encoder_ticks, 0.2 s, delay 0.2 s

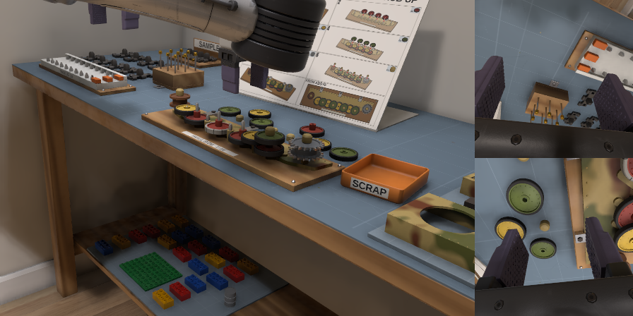R joints 66 55 -69 107 77 -94 -30, 503 -301 90, 1 0 -100, -98 20 -1, 61. L joints 88 21 -84 108 90 -96 87, 448 18 180, 0 0 -100, 0 100 0, 94. Torso joints 353. Base. Camera -296 -889 323, 74 56 -37, 61 -79 4
2798,2673,1263,3260,2920,974,1708,61,3049,2287,1093,3279,3071,960,3039,94,353,0,0,2048

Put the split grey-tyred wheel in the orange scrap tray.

2727,2806,1271,3447,2919,1015,1769,61,3050,2287,1093,3278,3071,959,3039,94,353,0,0,2048
